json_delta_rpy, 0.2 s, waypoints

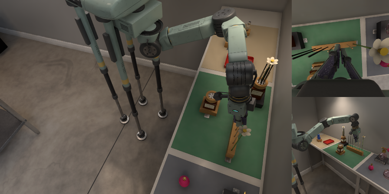R 778 -119 159, 25 4 -97, 21 -98 2, 3. Base. Camera 830 -571 868, -47 36 -81, 73 68 -12

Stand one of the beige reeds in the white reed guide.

{"arm": {"position": {"x": 0.0, "y": 0.0, "z": 18.8}, "grip": 0.00}, "base": {"forward": -0.1, "left": -0.1, "turn_left": 0.0}}
